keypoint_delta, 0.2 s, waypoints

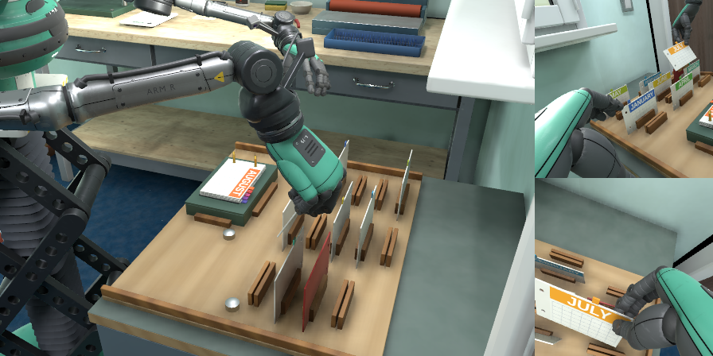R 51 398 601, -14 91 38, 84 32 -44, 0, tips 15 42 124, 23 54 125, 6 52 126, -10 43 56, -22 41 51. L 64 443 1108, -11 78 -62, -59 45 67, 96, tips 15 12 123, 21 -106 124, 4 -106 125, -13 -107 122, -28 -104 102. Base. Camera 580, 0 52 86, 100 0 0

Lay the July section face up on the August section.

R498517541458478513454486513t503522490i498491496m499487493r500500500l500500500 L500500500
